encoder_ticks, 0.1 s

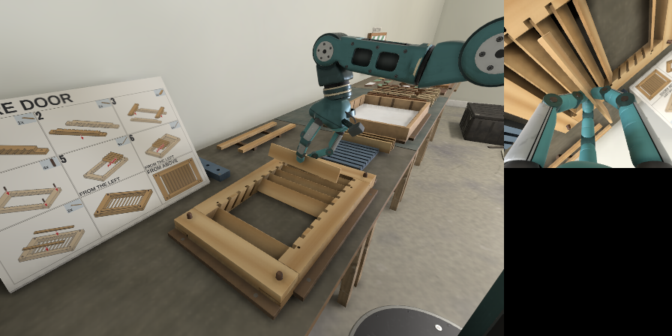R joints 32 13 83 0 -113 -33, 439 -168 86, 45 12 -89, 89 -8 44, 2, tips 0 -7 151, 12 7 153, -6 3 151. Torso joints 835. Base. Camera 475 393 357, 15 -86 -48, -99 -16 -2
2417,2200,2997,2046,767,1675,2,0,-7,151,12,7,153,-6,3,151,835,0,0,2048

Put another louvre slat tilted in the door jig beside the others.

2358,2206,2974,2134,774,1746,1,0,5,144,-8,-5,140,11,-6,139,835,0,0,2048
